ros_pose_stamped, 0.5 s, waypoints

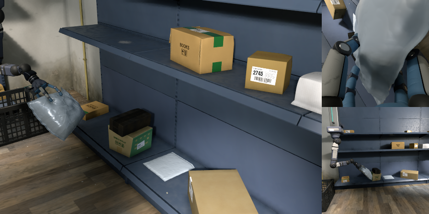R 172 -337 473, 34 -67 -66, 44 73 -52, 76, tips 0 -41 155, 38 25 151, 7 51 155, -62 0 152. Base. Camera -408 -2281 1217, 54 75 -38, 82 -58 1
pose: {position: {x: 0.1715, y: -0.3369, z: 0.4727}, orientation: {x: 0.155, y: 0.897, z: -0.330, w: 0.248}}
gripper: {position: 0.0755}
thumb: {thumb_x: 0.0000, thumb_y: -0.0405, thumb_z: 0.1551}
index: {index_x: 0.0375, index_y: 0.0248, index_z: 0.1511}
middle: {middle_x: 0.0069, middle_y: 0.0510, middle_z: 0.1547}
ring: {ring_x: -0.0623, ring_y: 0.0005, ring_z: 0.1521}
base: {forward: 0.0000, left: 0.0000, turn_left: 0.000}

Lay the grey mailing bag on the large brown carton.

pose: {position: {x: 0.1649, y: -0.3536, z: 0.4872}, orientation: {x: 0.157, y: 0.886, z: -0.357, w: 0.251}}
gripper: {position: 0.0606}
thumb: {thumb_x: 0.0000, thumb_y: -0.0080, thumb_z: 0.1462}
index: {index_x: 0.0175, index_y: 0.0097, index_z: 0.1491}
middle: {middle_x: -0.0003, middle_y: 0.0298, middle_z: 0.1527}
ring: {ring_x: -0.0438, ring_y: -0.0001, ring_z: 0.1528}
